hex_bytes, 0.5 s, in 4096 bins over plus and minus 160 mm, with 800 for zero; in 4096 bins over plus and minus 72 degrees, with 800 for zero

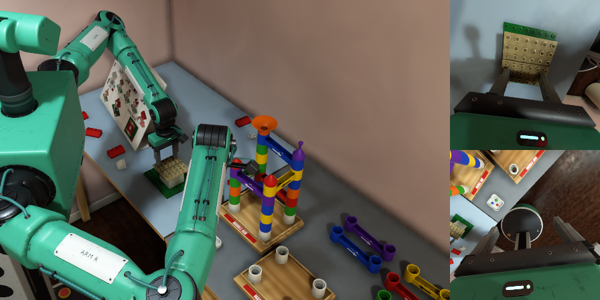R -14 866 792, 0 100 0, 8 0 -100, 110. L -184 1139 1272, 0 100 0, -79 0 -62, 60. Base. Camera 1234, 1 65 76, 100 -2 0

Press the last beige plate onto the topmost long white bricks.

7FC8007FE8008008000008057FE85D8008008009E6800800800
